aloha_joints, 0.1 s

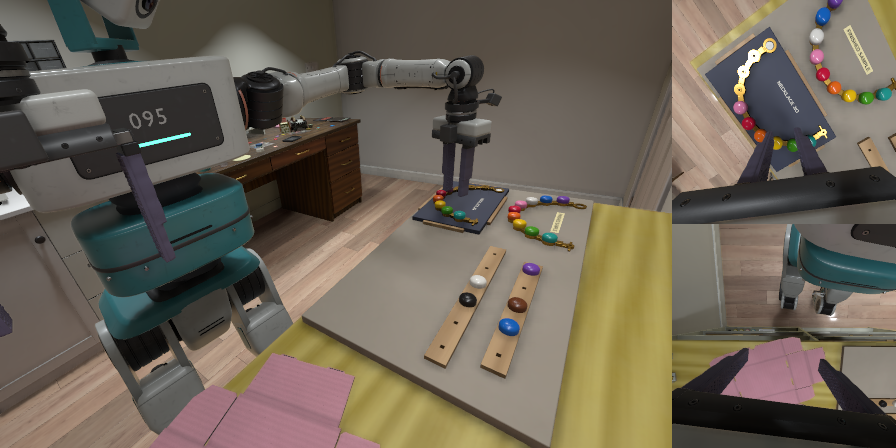R joints 109 41 -76 125 -63 102 -91, 305 -139 1054, 0 0 -100, 0 100 0, 128. L joints 69 99 -70 99 -87 88 73, 324 571 905, 0 1 -100, 96 -29 0, 38. Torso joints 333. Base. Camera 666 -126 1221, -67 58 -47, 69 71 -10
[1.196, 1.729, -1.230, 1.721, -1.524, 1.535, 1.280, 0.30, 1.894, 0.716, -1.330, 2.189, -1.100, 1.783, -1.586, 1.00, 0.333, 0.000, 0.000, 0.000]

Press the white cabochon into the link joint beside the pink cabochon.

[1.193, 1.607, -1.183, 1.778, -1.556, 1.574, 1.408, 0.30, 1.894, 0.717, -1.330, 2.189, -1.101, 1.783, -1.587, 1.00, 0.333, 0.000, 0.000, 0.000]
